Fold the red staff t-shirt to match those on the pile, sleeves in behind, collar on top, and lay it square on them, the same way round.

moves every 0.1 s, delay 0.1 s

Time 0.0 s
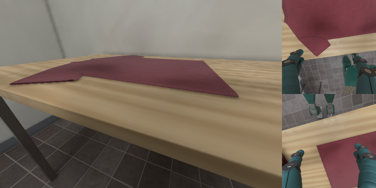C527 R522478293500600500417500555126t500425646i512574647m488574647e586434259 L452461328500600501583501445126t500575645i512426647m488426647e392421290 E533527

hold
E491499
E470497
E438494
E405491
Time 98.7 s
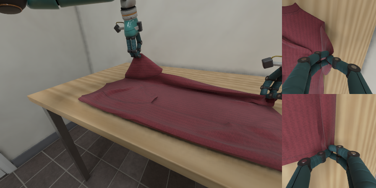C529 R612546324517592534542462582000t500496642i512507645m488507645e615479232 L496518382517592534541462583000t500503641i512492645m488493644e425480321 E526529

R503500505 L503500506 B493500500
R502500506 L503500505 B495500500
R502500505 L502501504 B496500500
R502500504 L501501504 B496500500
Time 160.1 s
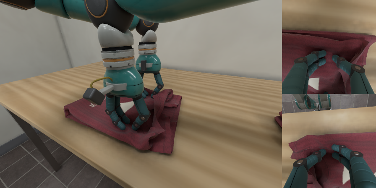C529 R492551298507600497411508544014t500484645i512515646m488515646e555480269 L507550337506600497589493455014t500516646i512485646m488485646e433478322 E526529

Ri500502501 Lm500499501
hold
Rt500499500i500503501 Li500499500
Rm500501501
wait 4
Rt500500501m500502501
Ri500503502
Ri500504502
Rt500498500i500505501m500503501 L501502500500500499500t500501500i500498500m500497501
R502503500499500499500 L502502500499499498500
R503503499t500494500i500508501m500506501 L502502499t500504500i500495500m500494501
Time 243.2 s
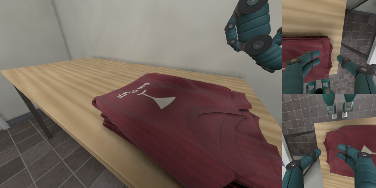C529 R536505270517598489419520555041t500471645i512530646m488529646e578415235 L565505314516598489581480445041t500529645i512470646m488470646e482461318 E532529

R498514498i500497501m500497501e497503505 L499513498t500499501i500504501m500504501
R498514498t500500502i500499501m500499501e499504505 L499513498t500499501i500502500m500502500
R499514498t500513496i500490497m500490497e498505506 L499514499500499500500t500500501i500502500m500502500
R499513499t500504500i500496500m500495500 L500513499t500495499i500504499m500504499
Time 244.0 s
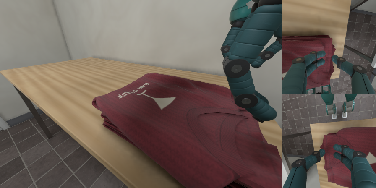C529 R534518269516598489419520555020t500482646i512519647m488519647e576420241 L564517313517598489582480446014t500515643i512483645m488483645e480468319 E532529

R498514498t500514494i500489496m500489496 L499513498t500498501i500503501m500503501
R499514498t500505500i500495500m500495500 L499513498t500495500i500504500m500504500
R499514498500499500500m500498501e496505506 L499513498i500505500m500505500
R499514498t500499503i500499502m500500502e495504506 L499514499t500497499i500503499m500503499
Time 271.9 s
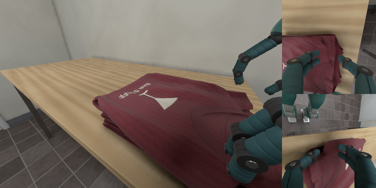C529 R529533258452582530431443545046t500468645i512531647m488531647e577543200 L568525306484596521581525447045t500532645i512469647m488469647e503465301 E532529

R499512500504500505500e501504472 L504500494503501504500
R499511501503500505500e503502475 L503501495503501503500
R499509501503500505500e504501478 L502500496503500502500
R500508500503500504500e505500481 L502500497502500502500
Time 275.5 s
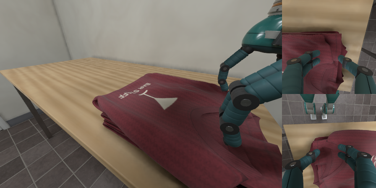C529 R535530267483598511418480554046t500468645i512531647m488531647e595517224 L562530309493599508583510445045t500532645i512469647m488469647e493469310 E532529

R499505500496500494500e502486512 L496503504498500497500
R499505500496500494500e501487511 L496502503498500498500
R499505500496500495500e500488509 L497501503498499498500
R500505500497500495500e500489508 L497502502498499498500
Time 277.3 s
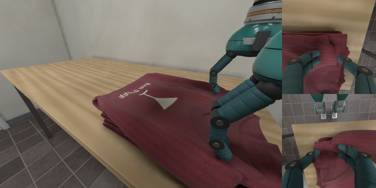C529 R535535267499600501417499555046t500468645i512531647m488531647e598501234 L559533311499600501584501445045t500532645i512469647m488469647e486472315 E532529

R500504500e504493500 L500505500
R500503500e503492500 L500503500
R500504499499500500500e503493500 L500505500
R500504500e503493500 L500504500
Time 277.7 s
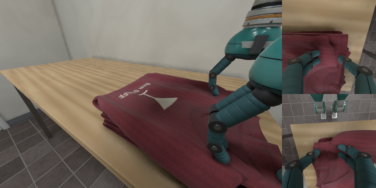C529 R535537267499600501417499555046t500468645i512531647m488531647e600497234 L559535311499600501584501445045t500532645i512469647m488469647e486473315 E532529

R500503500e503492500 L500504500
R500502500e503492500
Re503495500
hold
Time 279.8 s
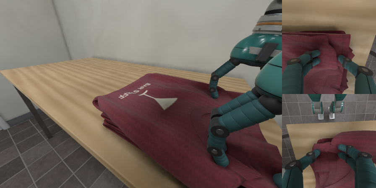C529 R536538267494600504417493555046t500468645i512531646m488531647e604495231 L560537311488599507583514446046t500532645i512469647m488469647e492473311 E532529

Rt500499501 L499503500
Rm500499500
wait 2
Ri500500499
hold
Lt500501501
L499502500501500501500
hold
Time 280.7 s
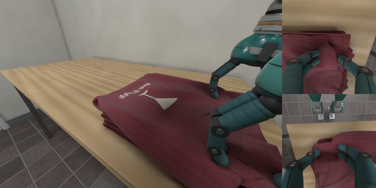C529 R535538267494600504416493555046t500468646i512531646m488531647e604495231 L560537311489599507583514446046t500532645i512469647m488469647e493473311 E532529

hold
hold
Rt500499500
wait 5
R500502500500500499500 L500503500499500499500
R500502500499500498500 L499502500498500497500
R500501501498500498500 L499501501497500497500t500501500
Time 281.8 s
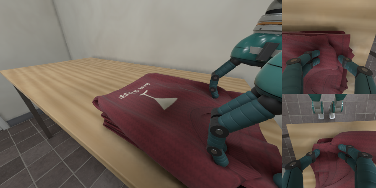C529 R535538267495600504416494555046t500468645i512531646m488531647e603495231 L560537311490599507583513446046t500532646i512469647m488469647e492473311 E532529

R500501501498500498500i500500501m500500501 L499500501497500497500
Rt500499501
hold
Rm500501500
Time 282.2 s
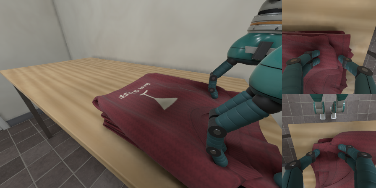C529 R535538267497600502416497555047t500467646i512531647m488531647e602494233 L560537311493600504584508446046t500533646i512469647m488469647e490473313 E532529

hold
L500501500
hold
Rt500499500 Lt500499500
Rm500501500
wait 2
Rt500500499i500500499 Lt500500499
Li500500499
L500502500
Rm500501500
hold
Lt500500501
Li500500501
Rt500500501i500500501
hold
Lm500499500
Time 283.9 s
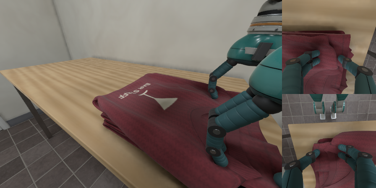C529 R535538267497600502416496555047t500468646i512531647m488531646e602494233 L560537311493600504583508446046t500532646i512469647m488469647e490473313 E532529

Lt500501500
Rt500499500
hold
hold
hold
hold
hold
Li500501500
hold
Ri500499500
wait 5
Rm500500501
Li500500501
Lm500500501
Ri500500499
Rm500501500
hold
Rt500502499i500499500m500498499 Lt500498500i500501500m500502500
R500501500t500506499i500496500m500494499 Li500502499m500502499
R499501501t500513497i500491499m500489498 L499501501m500502499
Rt500520494i500484497m500483496 L498501501t500492498i500508498m500508498
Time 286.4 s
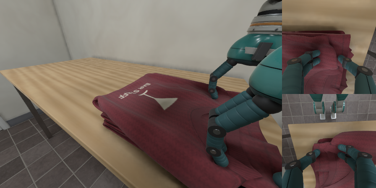C529 R535538267497600502416496555044t500469645i512530646m488530646e602494233 L560537311493600504583508446044t500531646i512470647m488470647e490473313 E532529

R499501501t500525491i500479494m500479494 L498501501t500484496i500513497m500513497
R498501501t500517494i500484496m500484496 L499501501501500501500t500476492i500520495m500519495
R498500501501500500500t500508498i500492498m500492498 L499500501t500477491i500520494m500519494
R499500501t500496503i500501501m500501501 L499500501t500486495i500514497m500513497
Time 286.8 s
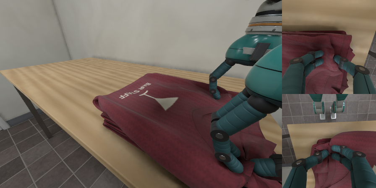C529 R535539267497600501416497555003t500492638i512512642m488512642e602494233 L559537311492600505583509446019t500518642i512481644m488481644e489473313 E532529

R499500501t500488506i500507503m500508503 L498500501t500495499i500507499m500506499
R498500502t500484506i500511504m500511504 L499500501500500501500t500502503i500500502m500499502
R498500502t500488505i500508503m500509503 L499500501t500509505i500494503m500493503
R498501501500500501500i500505502m500506502 L499501501501501501500t500513505i500490503m500490504
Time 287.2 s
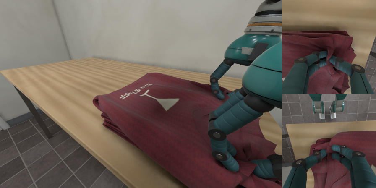C529 R534538268497600502416496555016t500483643i512517645m488516645e601494234 L558537312492600505583510446003t500509640i512489643m488490643e489473313 E532529

Rt500499501m500502501 L498501501t500511504i500492502m500492503
R499501501t500507498i500496499m500495499 L498500501501500501500t500505502i500494502
R498500501t500516494i500489497m500488497 L498500502t500500501i500499501m500500501
R498500502t500525488i500481493m500481493 L498501502501500502500t500493498i500505499m500505499
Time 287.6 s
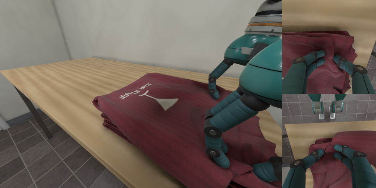C529 R533539268496600502416495555024t500479645i512520646m488519646e601495234 L557537312490599507583512445022t500521645i512481646m488482646e489473313 E532529

R498501501501500501500t500524488i500480492m500480492 Lt500485494i500512496m500511496
R498501501t500516493i500485495 L499501501501500502500t500476489i500518493m500518493
R499500501t500515493i500486495m500485494 L498500501501500502500t500476488i500520492m500519492
R498500501500500501500t500516492i500485494m500484494 L498500501501500502500t500480489i500518492m500517492
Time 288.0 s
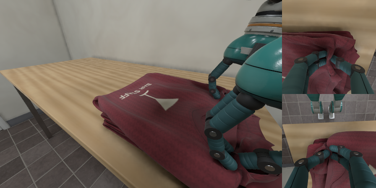C529 R532539269495600503416494555000t500494639i512509643m488509643e601495234 L557537313488599508583514446003t500510641i512489644m488489644e490472313 E532529

R498500501t500517491i500484493m500483493 L498500501502500503500t500479488i500518492m500517492
R498500501501500501500t500518490i500483492m500482492 L498500501502500503500i500518492
R498500502501500501500 L499500501502500502500
Rt500519489i500483492m500482491 L499501501501500501500
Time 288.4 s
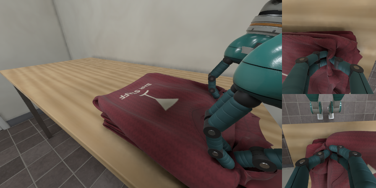C529 R532538269494600504416493554000t500494640i512508644m488509644e600495234 L556537313484598510582519446001t500508641i512490644m488490644e491472312 E532529

R499500501500500501500m500481491 Lm500518492
hold
L500500500
R500501500 Li500519492
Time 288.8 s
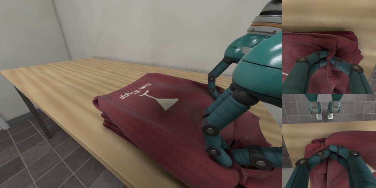C529 R531538270493600504417492554000t500494641i512508644m488508645e600495234 L555537313483598511582520446001t500509642i512490644m488491644e492472311 E532529

Rt500520489
Lt500479488
Ri500482491 Li500519491
Rt500520488m500480490 Lt500478488
hold
hold
Lt500478487m500519491
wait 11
R501501499 L501501500
R502501499 L502501499
R503500498 L502501498
R503500498 L503500498
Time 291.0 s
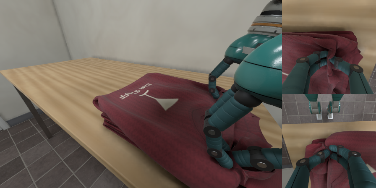C529 R532538269493600504417491554000t500495641i512508644m488509645e601495234 L556537313483598511582520446001t500509642i512490645m488491644e492472311 E532529

R504501498 L503500498
R504501498 L503500498
R504500497 L504501498
R504500497 L504500498
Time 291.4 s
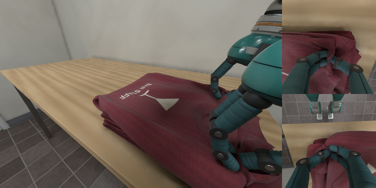C529 R533538268493600505417491554000t500495641i512508644m488509645e602495232 L557537312483598511582520446001t500509642i512490645m488491644e493472310 E532529

R504501498 L504500498
R504501498 L503500498
R504500498 L503501498
R504500497 L503501498
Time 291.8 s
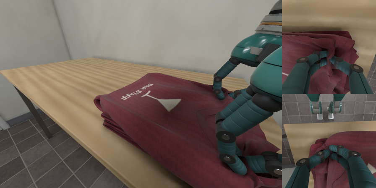C529 R535538267493600504417491555000t500495641i512508644m488509645e603495231 L558537311483598511582520446001t500509642i512490645m488491644e495472309 E532529

R504501498 L503500498
R503501499 L503500498
R502500499
hold
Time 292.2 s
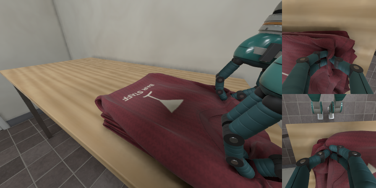C529 R536538267493600504417491554000t500495641i512508644m488509645e604495229 L560537311483598511582520446001t500509642i512490645m488491644e496472308 E532529

hold
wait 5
L501501499
R501501499
R502501499 L502500499
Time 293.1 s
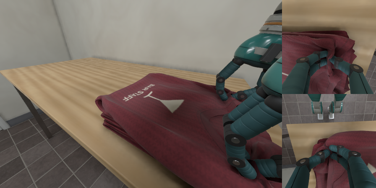C529 R536538266493600504417492554000t500495641i512508644m488509645e605495229 L560537311483598511582520446001t500509642i512490645m488491644e496472308 E532529

R503501498 L503500498
R504500497 L503500497
R505500497 L503500498
R504501497 L504500498
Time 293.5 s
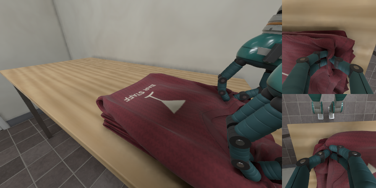C529 R537538266493600505417491554000t500495641i512508644m488509645e605495228 L561537310483598511582520446001t500509642i512490645m488491644e497472307 E532529

R504501497 L504501497
R505501498 L504501497
R505500498 L504500498
R504500497 L504500498
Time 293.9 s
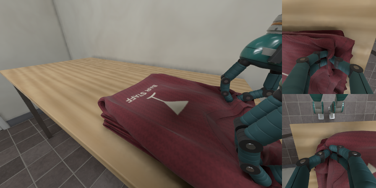C529 R539538264493600505417491554000t500495641i512508644m488509645e607495226 L562537309483598511582520446001t500509642i512490645m488491644e499472306 E532529

R504501497 L504500497
R504501497 L504500497
R504500497 L504500498
R504500498 L503501498
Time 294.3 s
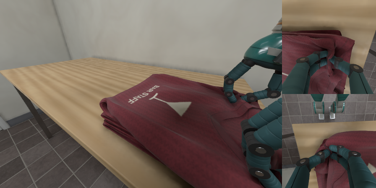C529 R540538263493600505417491554000t500495641i512508644m488509645e608494224 L564537308483598511582520446001t500509642i512490645m488491644e500472304 E532529

R504501498 L503501498
hold
R502500499 L502500499
hold
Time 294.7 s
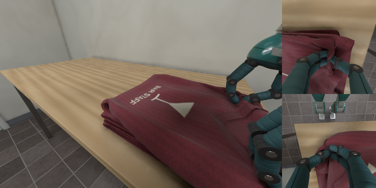C529 R542538263493600505416491554000t500495641i512508644m488509645e609494223 L565537307483598511582520446001t500509642i512490645m488491644e501472303 E532529

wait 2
L500500500
R500499500 L500499500
R500498500 L500498500
R500497500 L500496500
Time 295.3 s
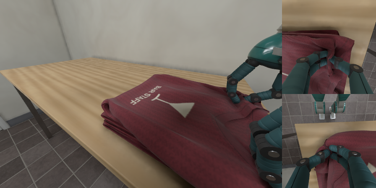C529 R542538262493600504417492554000t500495641i512508644m488509645e609494223 L565537307483598511582520446001t500509642i512490645m488491644e501472303 E532529

R500496500 L500496500
R500496500 L500496500
R500496500 L500496500
R500496500 L500496500
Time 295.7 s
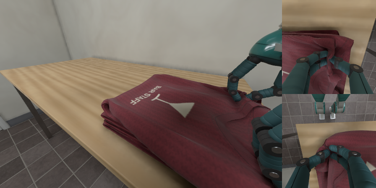C529 R542536262493600504417492554000t500495641i512508644m488509645e609493223 L565535307483598511582520446001t500509642i512490645m488491644e501471303 E532529

R500496500 L500497500
R500497500 L500497500
R500497500 L500497501
L500498501
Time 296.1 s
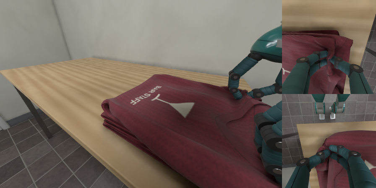C529 R542535263493600504417492554000t500495641i512508644m488509645e609492224 L565533307483598511582520446001t500509642i512490645m488491644e500471304 E532529

L500499500
hold
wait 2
R500502500 L500502500
R500504500 L500504500
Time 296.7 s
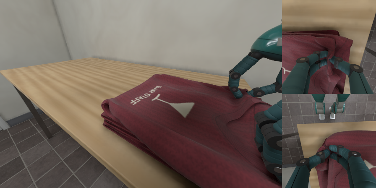C529 R542534263493600504417492554000t500495641i512508644m488509645e609492224 L565533307483598511582520446001t500509642i512490645m488491644e500470304 E532529

R500505500 L500506500
R500505500 L500505500
R500505500 L500505500
R500505500 L500505500
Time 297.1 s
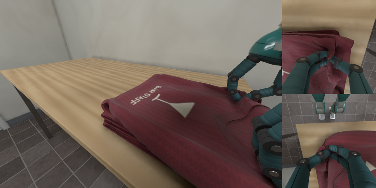C529 R542537263493600504417492554000t500495641i512508644m488509645e609493223 L565535307483598511582520446001t500509642i512490645m488491644e500471304 E532529

R500505500 L500506499
R500505500 L500505499
R501503499t500513493i500488494m500486493 L501503499499500499500t500484492i500514494m500513494
R502502499499500499500t500499501i500500499m500499499 L502502499498500498500t500498499i500502499m500501499
